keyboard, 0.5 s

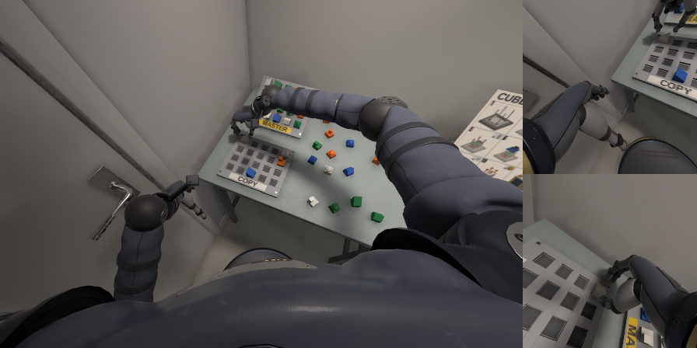R -70 590 512, -2 100 -1, -93 -1 37, 34, tips 15 22 124, 24 72 125, 7 72 125, -10 41 60, -22 40 54. L -204 561 209, 33 94 1, 52 -17 -84, 96, tips 15 12 123, 21 -106 124, 4 -106 125, -13 -107 122, -28 -104 102. Base. Camera 653, 0 88 48, 100 0 0

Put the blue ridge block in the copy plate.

R> d86 r18 s31 q10 z5 ring 0 0 2 little 0 0 1
